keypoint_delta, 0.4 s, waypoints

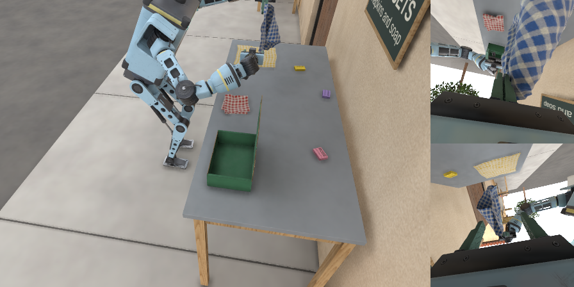R 194 710 1351, 19 20 96, -98 1 19, 78. L 255 580 1547, -13 55 -83, 99 1 -16, 2. Base. Camera 973, 0 71 70, 100 0 0

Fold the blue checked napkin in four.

R494532485496473508496471504 L498483498504506503496506505 B500499500
